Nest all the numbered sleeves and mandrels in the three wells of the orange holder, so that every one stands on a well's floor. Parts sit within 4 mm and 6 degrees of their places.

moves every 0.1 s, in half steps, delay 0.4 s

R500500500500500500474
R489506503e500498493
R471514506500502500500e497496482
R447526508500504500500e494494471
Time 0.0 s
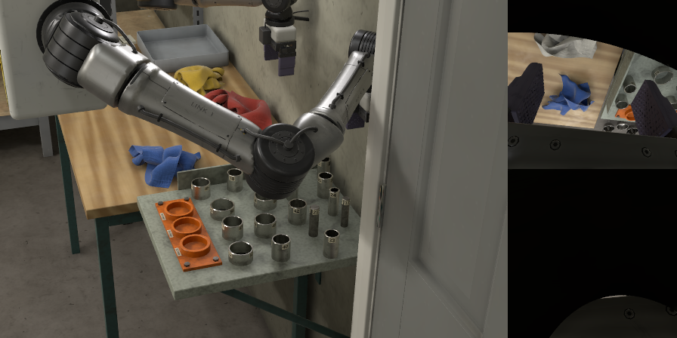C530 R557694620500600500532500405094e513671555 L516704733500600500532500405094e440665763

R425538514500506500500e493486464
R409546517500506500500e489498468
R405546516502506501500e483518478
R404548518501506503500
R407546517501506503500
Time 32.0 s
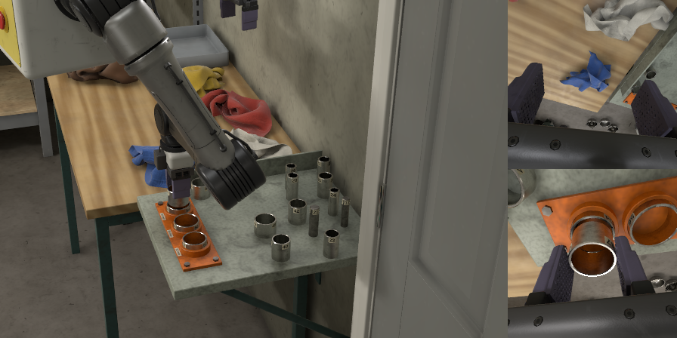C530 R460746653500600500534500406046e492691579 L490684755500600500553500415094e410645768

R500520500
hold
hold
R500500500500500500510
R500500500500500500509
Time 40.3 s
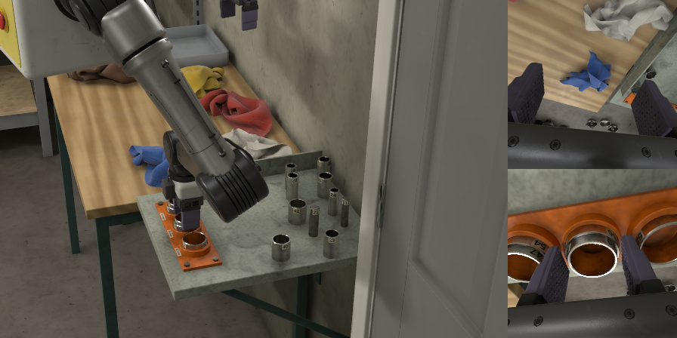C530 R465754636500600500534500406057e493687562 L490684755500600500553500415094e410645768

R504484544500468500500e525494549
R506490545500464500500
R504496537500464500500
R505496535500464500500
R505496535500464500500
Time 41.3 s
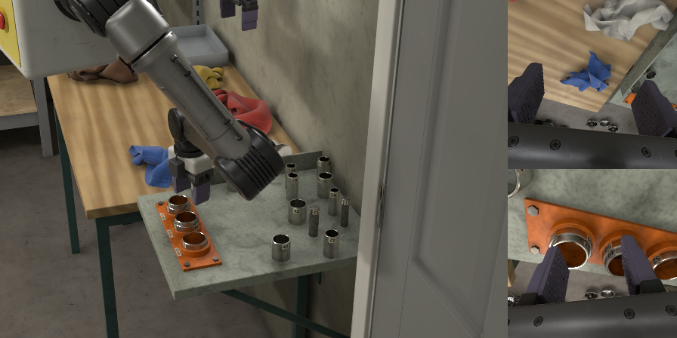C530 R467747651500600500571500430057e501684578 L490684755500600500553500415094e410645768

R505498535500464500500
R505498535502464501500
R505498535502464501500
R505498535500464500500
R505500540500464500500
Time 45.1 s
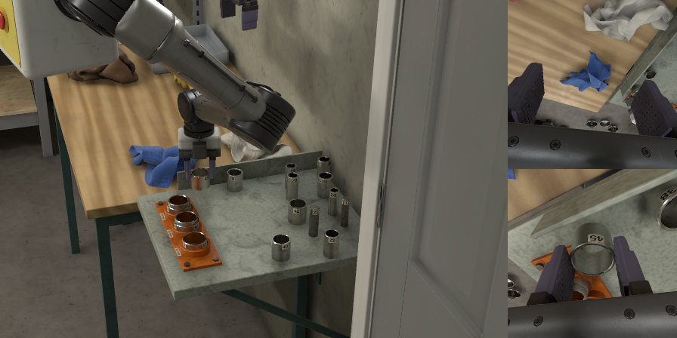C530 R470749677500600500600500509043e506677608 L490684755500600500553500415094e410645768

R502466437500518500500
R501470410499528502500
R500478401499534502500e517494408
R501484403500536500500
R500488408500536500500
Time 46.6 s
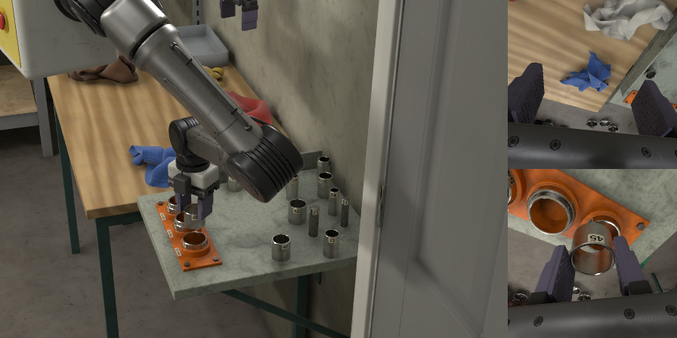C530 R471742621501600500583500444043e506670552 L490684755500600500553500415094e410645768

hold
R502504501
R502512501
R500520500
R500526500
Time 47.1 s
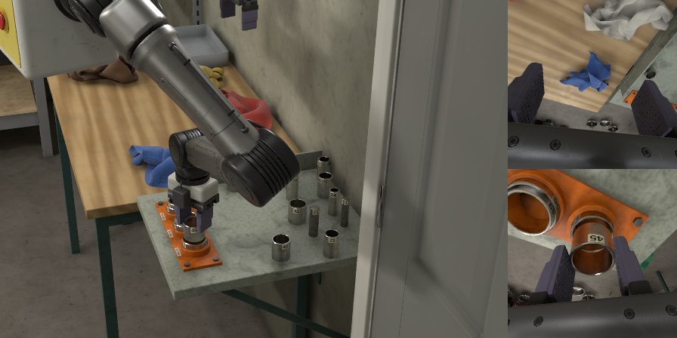C530 R471745619500600500582500442043e505671551 L490684755500600500553500415094e410645768

R500532500
R500530500
R500518500
R501506498
hold
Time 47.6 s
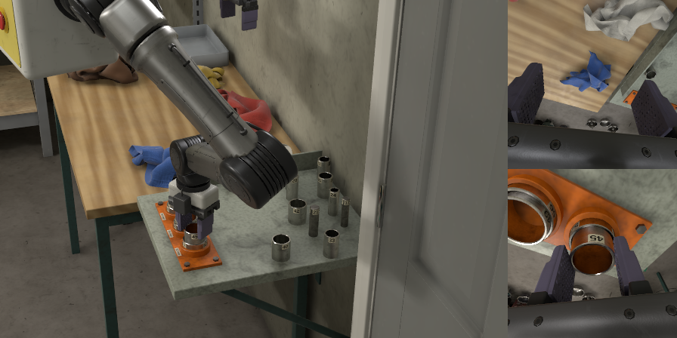C530 R471750619500600500582500442043e505672551 L490684755500600500553500415094e410645768

hold
R500500500500500500510
hold
hold
hold
R503492499
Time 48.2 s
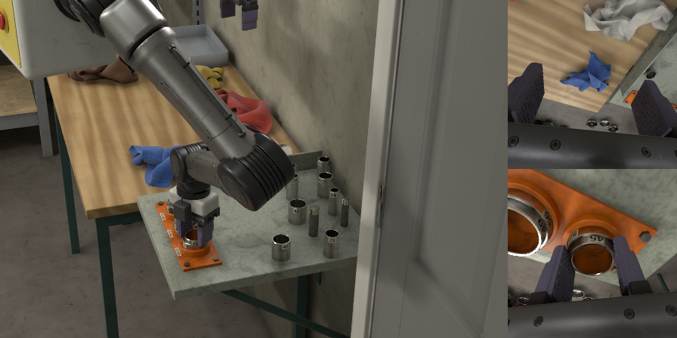C530 R471754619500600500582500442043e503674552 L490684755500600500553500415094e410645768

R507476500
R529466498
R560468496
R586476495e531452486
R597484492e532450489
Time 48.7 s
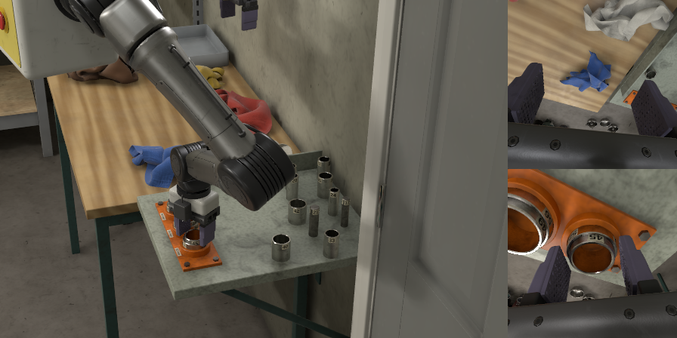C530 R472751619500600500582500442053e504673551 L490684755500600500553500415094e410645768

R597488492
R597492492
R596492494
R595494493
R580498493
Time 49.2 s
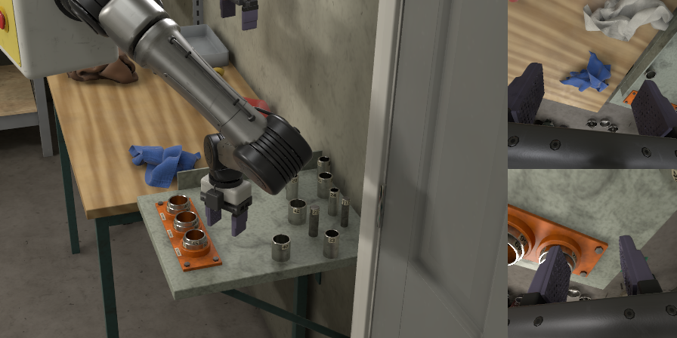C530 R493746618500600500582500442053e511661547 L491684755500600500553500415094e410645768

R559506495
R533508499
hold
R503500499
hold
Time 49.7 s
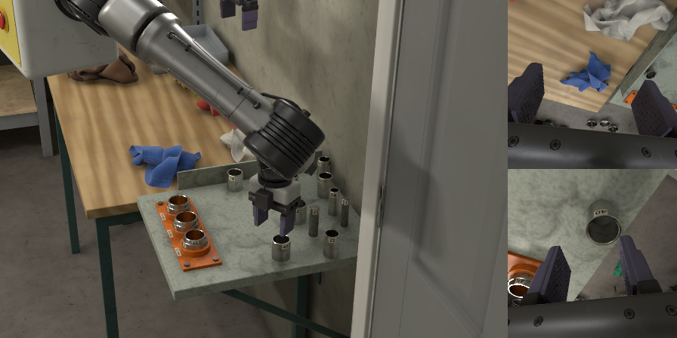C530 R514745616500600500582500442053e514656546 L491684755500600500553500415094e410645768

hold
R498516499
R498532499
R497538501
R499534502
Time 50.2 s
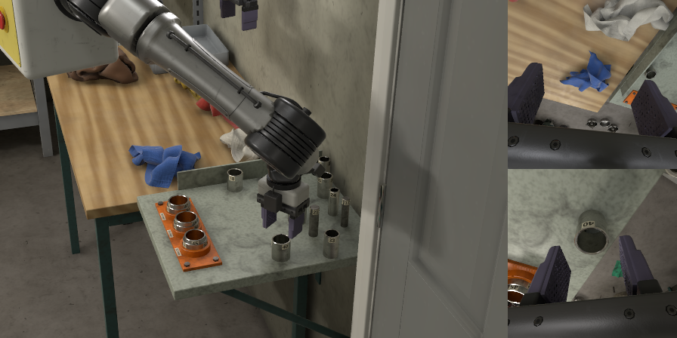C530 R517745616500600500582500442053e515655547 L490684755500600500553500415094e410645768

R500522500
hold
hold
R500500500500500500474
hold
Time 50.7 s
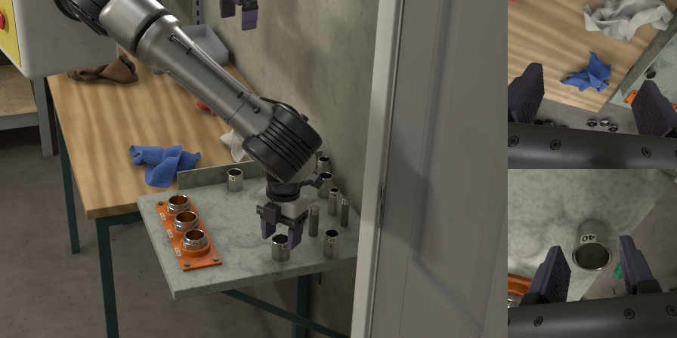C530 R517753616500600500582500442053e514659549 L490684755500600500553500415094e410645768

hold
hold
hold
hold
hold
hold
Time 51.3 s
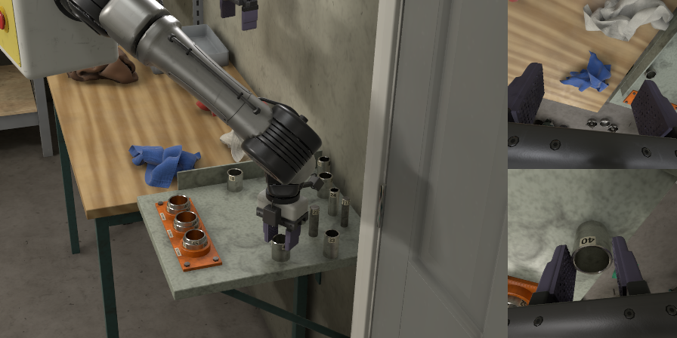C530 R517754616500600500582500442039e514659550 L490684755500600500553500415094e410645768

R500488500
R500476500
R502466501e509478492
R502464501
R503476499
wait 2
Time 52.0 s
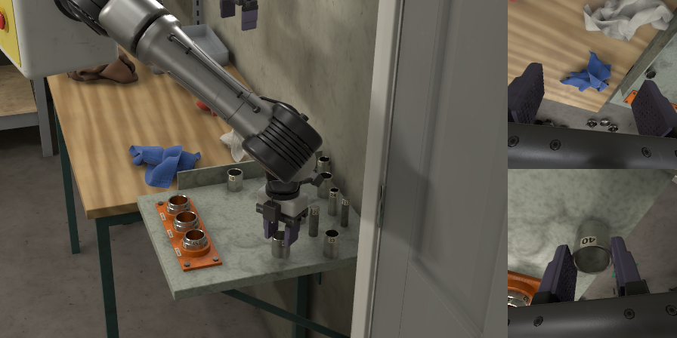C530 R517750616500600500582500442039e514658549 L490684755500600500553500415094e410645768

hold
R484490512
R463480525
R436476542
R419480555
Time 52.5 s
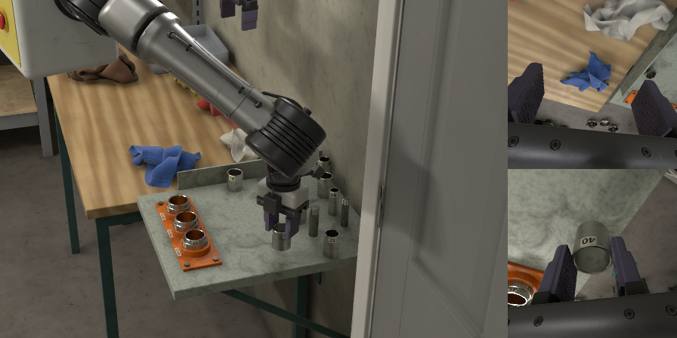C530 R517746616500600500582500442039e515655547 L490684755500600500553500415094e410645768

R409482561
R405484563e497540556
R406486561
R408488562
R405490563
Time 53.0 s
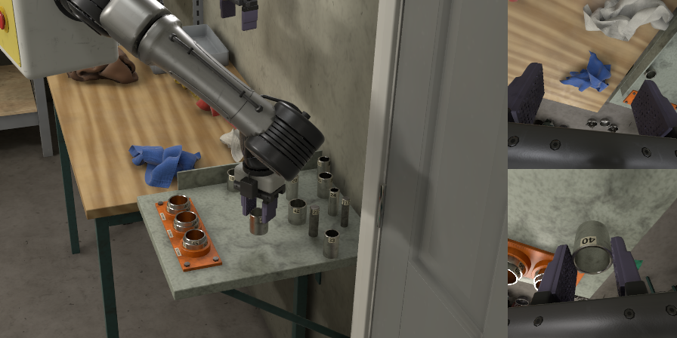C530 R502742625500600500582500442039e515659551 L490684755500600500553500415094e410645768

R405490563
R409494561e474546580
R412500555
R434510545
R458518529
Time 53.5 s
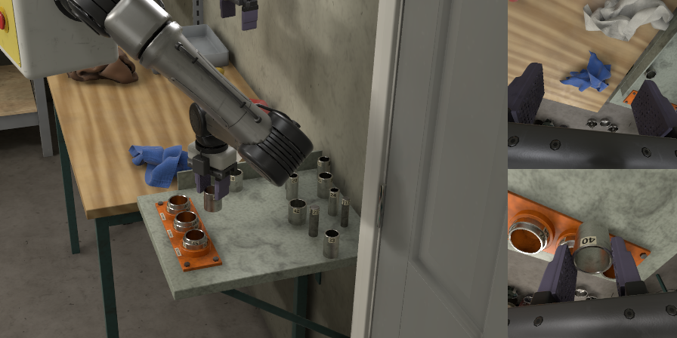C530 R477738642500600500582500442039e512672568 L490684755500600500553500415094e410645768

R482516511
hold
hold
hold
R500498500
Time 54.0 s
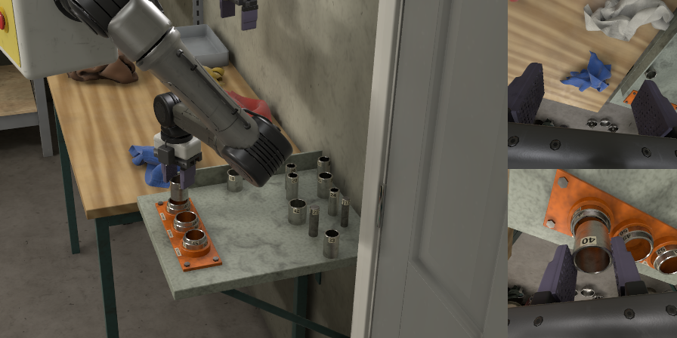C530 R460741653500600500582500442039e504682585 L490684756500600500553500415094e410645768

hold
R500504500
R502510501
R500512500
R500516500
R500528500
R500540500
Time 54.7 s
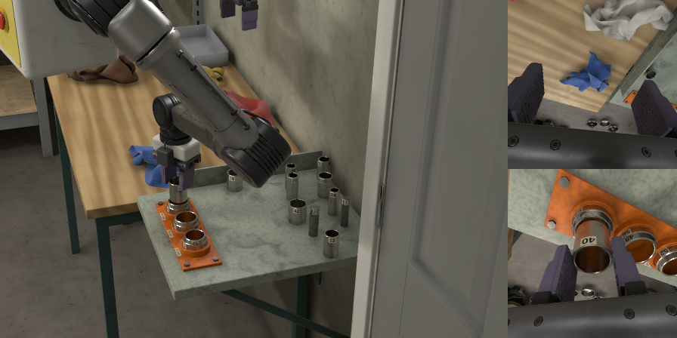C530 R460742653500600500582500442039e503683585 L490684755500600500553500415094e410645768

R500536500
R500526500
R500514500
hold
hold
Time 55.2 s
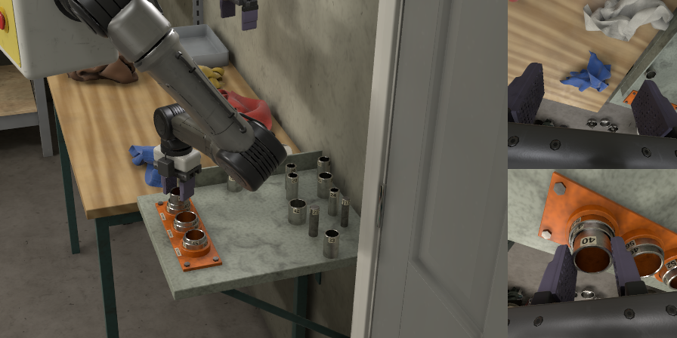C530 R460750653500600500582500442039e500685585 L490684755500600500553500415094e410645768

R500500500500500500510
R500500500500500500509
hold
hold
R502496501
R507478500e515488502
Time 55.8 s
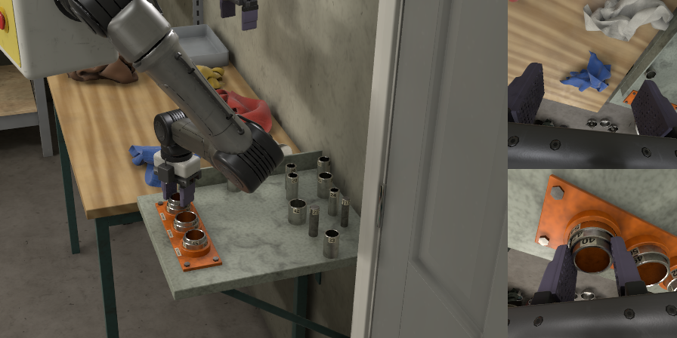C530 R460752653500600500582500442039e500685585 L490684755500600500553500415094e410645768

R520462498500500500506
R555458497
R588466496
R610480497
R615492497
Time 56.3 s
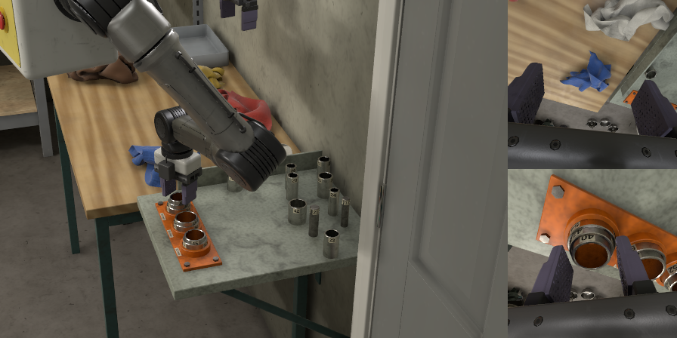C530 R461748653500600500582500443048e501685585 L490684755500600500553500415094e410645768

R614498495e535456479
R614500495e532458484
R614502495
R613504496
R613506496
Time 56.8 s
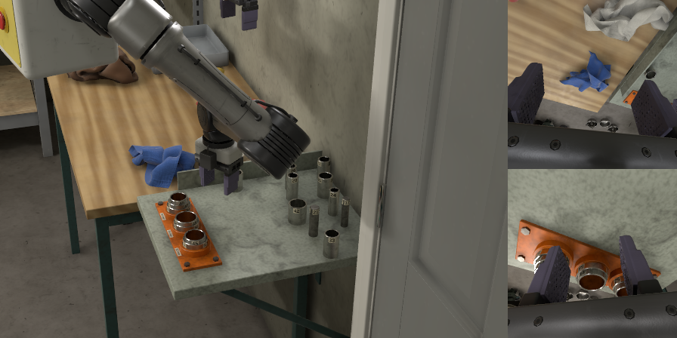C530 R486742653500600500582500443054e511675579 L490684755500600500553500415094e410645768

R607508495
R585510496
R557510498
R528508500
hold
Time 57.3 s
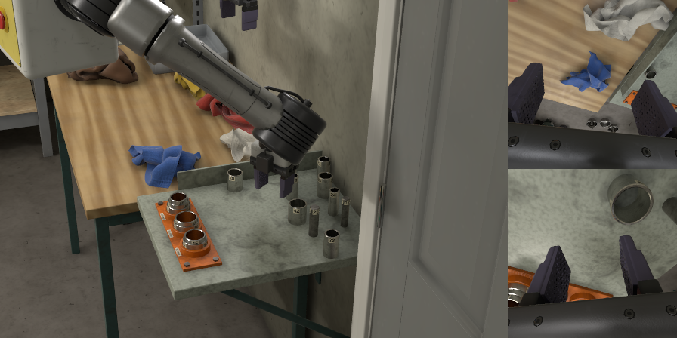C530 R519744651500600500582500442054e518665576 L490684755500600500553500415094e410645768

hold
hold
R500516500
R500532500
R497540501
R497536501e495510513
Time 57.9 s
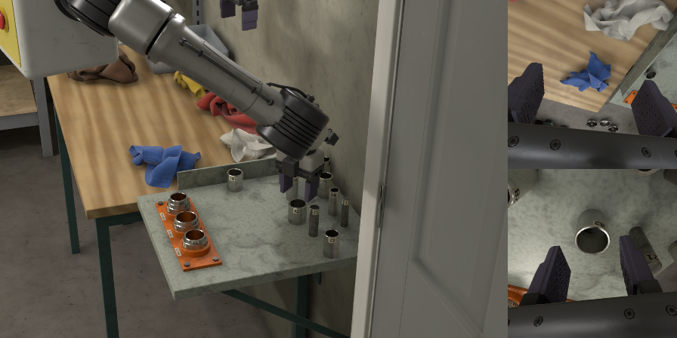C530 R527745651500600500582500443054e519664578 L490684755500600500553500415094e410645768

R500522500
hold
hold
R500498500500500500476
hold
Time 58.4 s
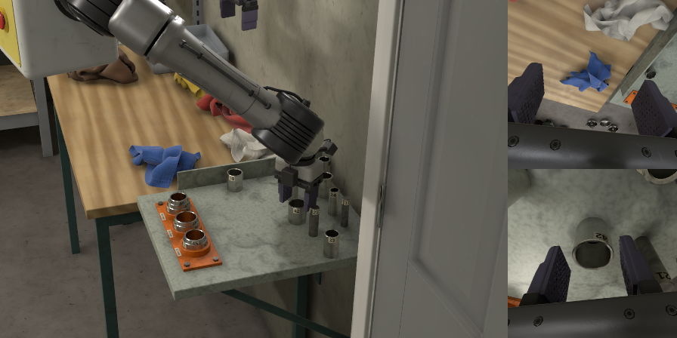C530 R526753651500600500582500443054e517667580 L490684755500600500553500415094e410645768

hold
R500500500
hold
hold
hold
hold
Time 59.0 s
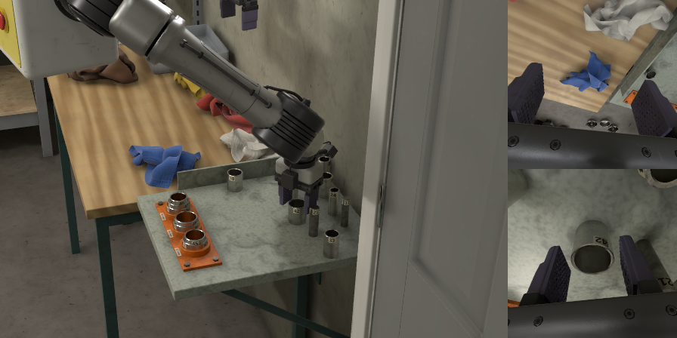C530 R527753651500600500582500442050e517667580 L490684755500600500553500415094e410645768

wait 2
R500488500
R500476500
R502466501
R500466500
R500478500
hold
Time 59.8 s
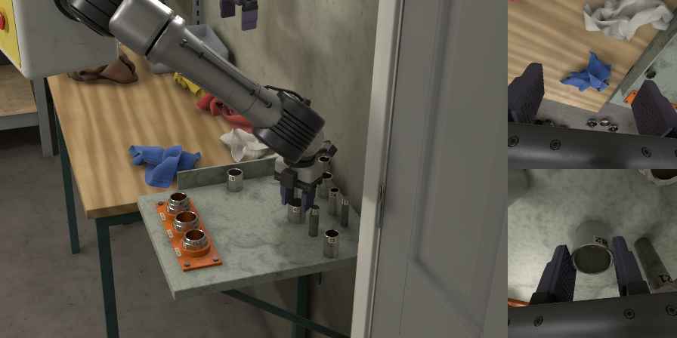C530 R526752651500600500582500443041e517667580 L490684755500600500553500415094e410645768

hold
hold
R483490497
R461480491
R434478482
R413480479
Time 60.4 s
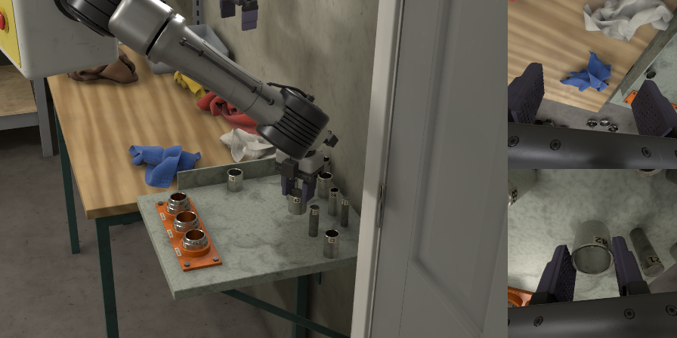C530 R527747651500600500582500442041e519664578 L490684755500600500553500415094e410645768

R402482478
R399484478e489508480
R398486476
R398486476
R398490476
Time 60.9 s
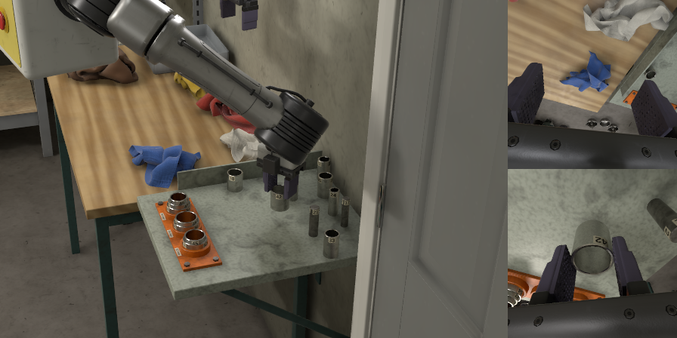C530 R511742647500600500582500442041e517665571 L490684755500600500553500415094e410645768

R397492477
R399496478e477530500
R405500480
R431510483
R458518489
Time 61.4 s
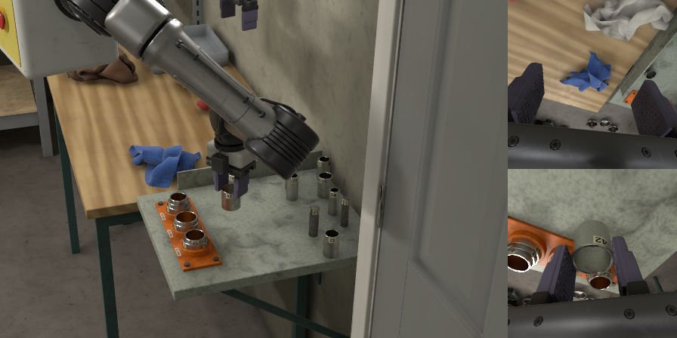C530 R487738641500600500582500442041e513669568 L490684755500600500553500415094e410645768

R481514496
hold
hold
hold
hold
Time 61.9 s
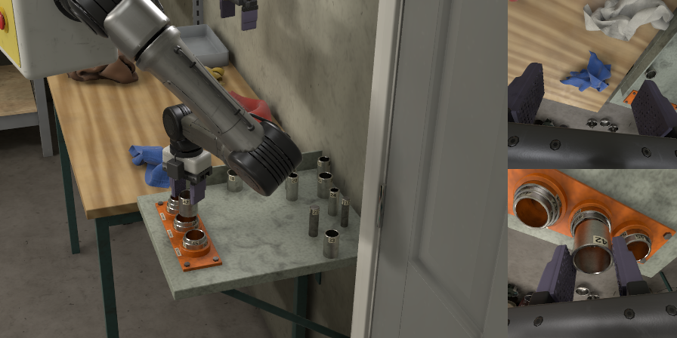C530 R466740637500600500582500442041e507677568 L490684755500600500553500415094e410645768

R503504499
R503510499
R501512498
R498516499
R500528500
R500540500
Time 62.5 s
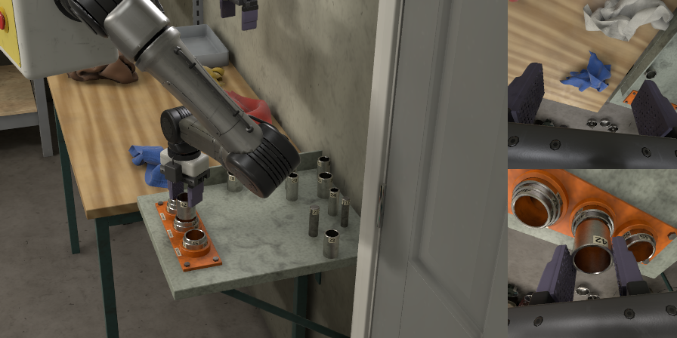C530 R466742636500600500582500442041e506677568 L490684755500600500553500415094e410645768

R500538500
R500526500
R500512500
hold
R500500500
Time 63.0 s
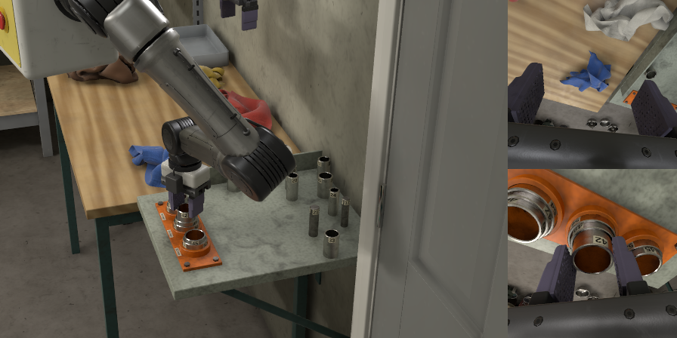C530 R466749636500600500582500442041e505679568 L490684755500600500553500415094e410645768

hold
R500500500500500500510
R500500500500500500509
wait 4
R502498501
R506482510500496500500
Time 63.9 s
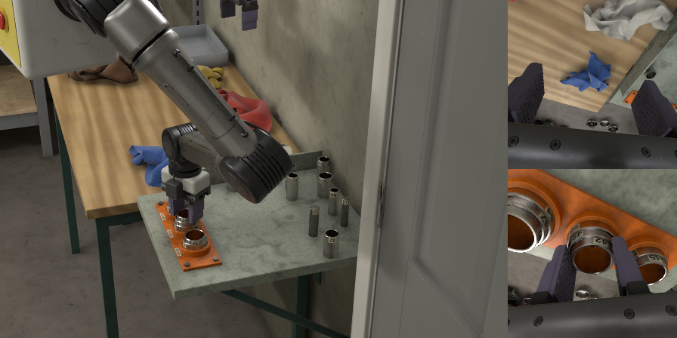C530 R466751636500600500582500443043e503680568 L490684755500600500553500415094e410645768

R514466524500492500500e522486522
R530464557500482500500e531482550
R544472583500472500500e531480574
R549480595500466500500e528480583
R548486593500462500500e526478582
R547490590500460500500e520476581
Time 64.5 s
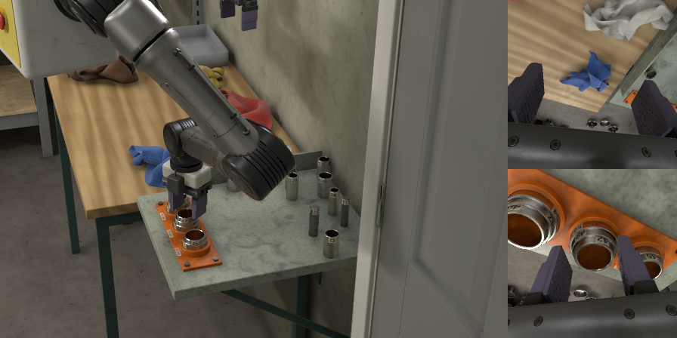C530 R467748639500600500583500445050e505679570 L490684755500600500553500415094e410645768

R549492591500460500500e515474581
R550496594500462500500
R549502591500466500500
R538512573500476500500
R526520547501486498500
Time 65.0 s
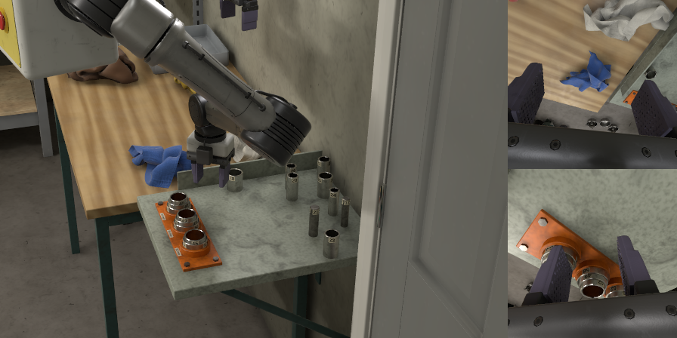C530 R479743662500600500596500473050e512673591 L490684755500600500553500415094e410645768

R511516520
hold
hold
hold
R500516500
